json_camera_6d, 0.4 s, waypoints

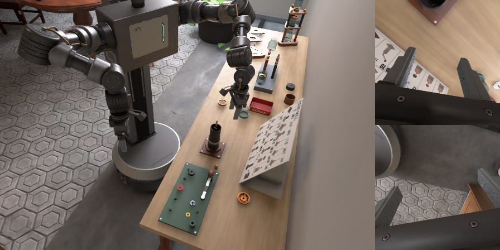R -255 52 1075, -3 71 70, 10 70 -70, 110. L 218 -61 1237, -9 71 70, -14 -70 70, 61. Base. Camera 1764, 3 -71 -70
{"right": {"position": [-0.255, 0.052, 1.075], "rotation": [0.995, -0.049, 0.091, 0.099, 0.702, -0.705], "gripper": 0.110}, "left": {"position": [0.218, -0.061, 1.237], "rotation": [-0.986, 0.034, -0.163, -0.140, -0.701, 0.700], "gripper": 0.061}, "base": [0.000, 0.000, 0.000]}

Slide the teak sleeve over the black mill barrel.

{"right": {"position": [-0.254, 0.052, 1.075], "rotation": [0.996, -0.039, 0.080, 0.085, 0.702, -0.707], "gripper": 0.110}, "left": {"position": [0.321, -0.093, 1.299], "rotation": [-0.715, 0.339, -0.611, -0.681, -0.533, 0.502], "gripper": 0.071}, "base": [0.000, 0.000, 0.000]}
